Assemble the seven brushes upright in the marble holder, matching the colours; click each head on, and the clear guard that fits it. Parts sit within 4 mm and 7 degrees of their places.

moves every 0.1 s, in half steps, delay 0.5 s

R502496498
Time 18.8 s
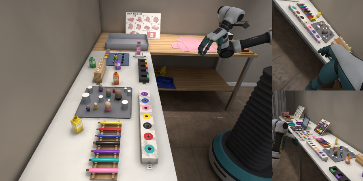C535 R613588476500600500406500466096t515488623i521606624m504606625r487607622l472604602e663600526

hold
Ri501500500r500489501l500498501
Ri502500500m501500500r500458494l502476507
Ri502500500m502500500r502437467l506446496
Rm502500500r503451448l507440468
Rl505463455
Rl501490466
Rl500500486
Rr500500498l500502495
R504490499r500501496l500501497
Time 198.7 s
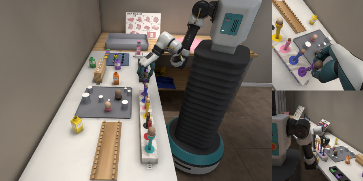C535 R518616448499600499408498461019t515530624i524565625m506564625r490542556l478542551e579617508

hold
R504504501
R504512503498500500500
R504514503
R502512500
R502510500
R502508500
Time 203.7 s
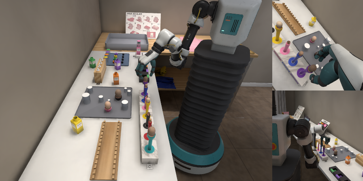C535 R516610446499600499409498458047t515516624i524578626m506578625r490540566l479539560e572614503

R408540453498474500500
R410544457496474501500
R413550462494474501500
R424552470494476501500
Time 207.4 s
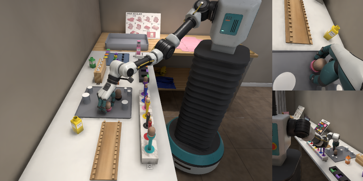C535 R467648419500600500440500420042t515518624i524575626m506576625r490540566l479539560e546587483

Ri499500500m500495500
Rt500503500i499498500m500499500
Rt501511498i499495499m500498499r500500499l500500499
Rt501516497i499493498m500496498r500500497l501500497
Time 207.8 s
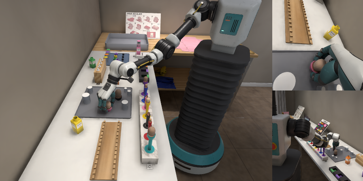C535 R467648419499600500440500420033t515522624i524569626m507571625r490540566l479539560e546587483

Rm500495498
R504488501i499493498m499494498r500500497l501501497
R504474501i499492498r500500497l501501497
R510458500
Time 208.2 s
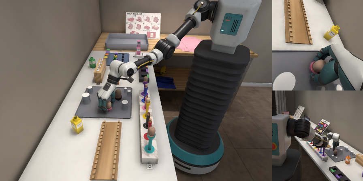C535 R467648419499600500440500420032t515521625i523568626m507568626r490540566l479539560e546587483

R521450495t501514497m500494498r500500497l500500498
R542442491502500500500l500500498
R567436486t502515497r500501497l500500498
R583434485502500498500t502516496i499491498l500501498
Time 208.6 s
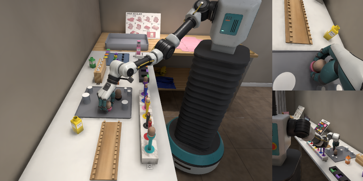C535 R467647419499600500440500420030t515523624i523568625m506568625r490540562l479539556e546588484

R593434489t502518496m500493498
R597436489i499490498r500501499l500501499
R596438493500500500500l500501499
R598440495m500492497r500501499
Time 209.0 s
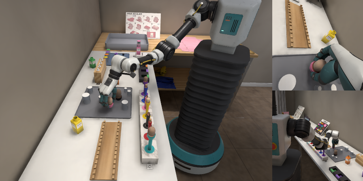C535 R472637418499600501440500420030t514523624i523568625m506568625r490540559l479540553e550594488

R602442498500500500500
R597452499498500500500
R591464500
R571486501498500498500
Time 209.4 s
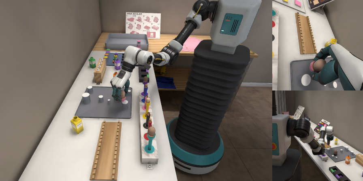C535 R491625416499600501440500420030t515523624i524568626m506568625r490541557l478541551e559602489

R544508501
R520518501
hold
hold
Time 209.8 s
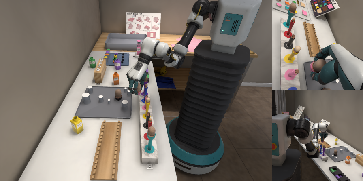C535 R510614416498600500440499420030t515523624i524567626m506568625r490542556l478541551e571608487

hold
hold
R502504498
R500510498
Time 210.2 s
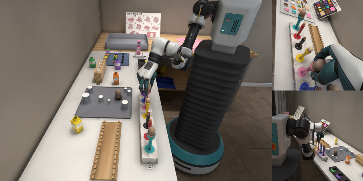C535 R518616416499600499440499420030t515523624i524567626m506568625r490542556l478541551e576610487

R500512498
R502510500
R502510500
R504508501
hold
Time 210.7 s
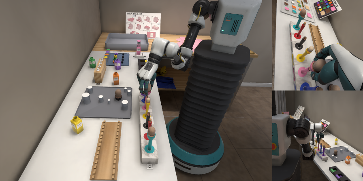C535 R518616416499600499440499420030t515523624i524567626m506568625r490542556l478541551e576610487

hold
R502500500
hold
hold
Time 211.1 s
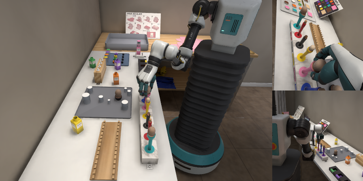C535 R518620415499600499440499420030t515523624i524567626m506568625r490542556l478542551e577611488

R502508502t503527492i498485495m500489496r499501500
R504518503t504534487i498481493m499485494
R504526503t504535487
R506532503t504536487i497481494m499484495
R504528503t505535487m500484494
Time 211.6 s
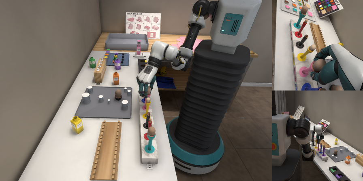C535 R518620415499600499440499420030t515523624i524567626m506568625r490542556l478542551e577611488

R504530503
hold
hold
R502520500
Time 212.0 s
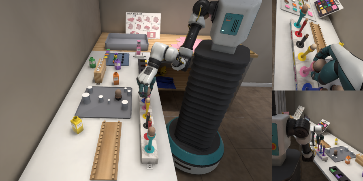C535 R518622415499600498440498420028t514524624i525567625m506568624r490543556l478542551e577611489

R502512500
R502506498
R502500498
hold
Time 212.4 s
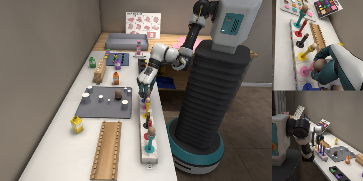C535 R518622416498600498440497420028t514525624i524567625m506568625r490543556l478542551e577612490

R504500501500500500500
hold
hold
hold
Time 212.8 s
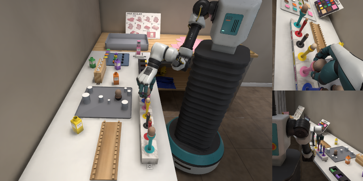C535 R518622415499600499440499420028t514524624i524567625m506568625r490543556l478542551e577611489

Rt502519495i499490497m500491497
Rt501500500i500499500m500499500
Rt500498500i500502500m500502500
Rt500497500i500504500m500504500
Rt500492500i500511500m500511500r500499502l500499501
R502498500t500489500i499513500m500513500r500499504l501497503
Rt500493500i499509500m500508500l501498505
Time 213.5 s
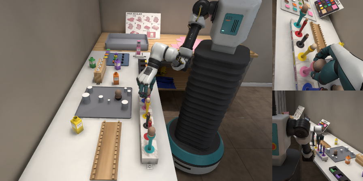C535 R518622415500600499440499420029t514524624i524567625m507568625r490543556l478542551e577611489

Rm500502500r500499506
Rt501500500l500500502
Rr500499504l500500502
R502486500r500500502
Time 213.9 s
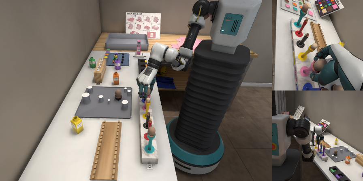C535 R518622415500600499440499420044t514517624i524575626m507576625r490542557l478541552e577611489

R502468500t500501500i500499500r500500502l501500502
R504448501
R504436501l501500502
R491436505500494500500
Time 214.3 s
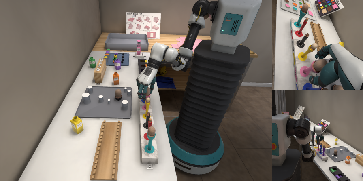C535 R518622415500600499440499420054t515512624i524581626m507581625r490541564l478539556e577611489

R471450516502482500500l500500501
R449474528504470501500
R435498536506464499500
R431516542506462499500
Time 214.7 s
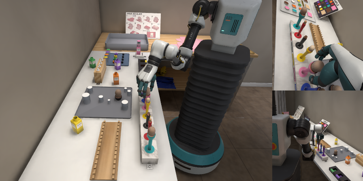C535 R518616415499600499440499420053t515513624i524581626m507581625r490541566l479539558e575609486

R432524546504460499500
R433528550500460498500
R433530554498460498500
R434534560498460500500
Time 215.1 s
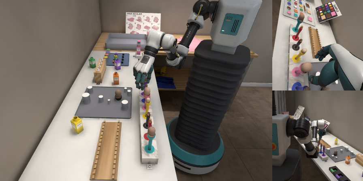C535 R510608419499600501452500412053t515513624i524581626m507581625r490541566l479539559e560604492

R435538564496460499500
R441544563496464499500
R452546557494470499500
R469546544496478499500
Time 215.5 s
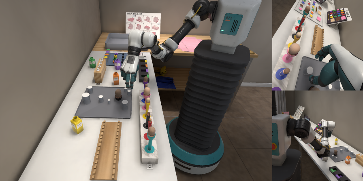C535 R495614429500600504479504402053t515513624i524581626m507581625r490541566l479539559e545597507

R486542526498488500500
R496530510500494502500
R502512502500498502500
R504500501
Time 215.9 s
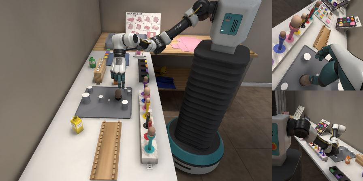C535 R482623441500600502506502400053t515513624i524580626m507581625r490541566l479539559e537590516

hold
hold
R502512500
R502530500
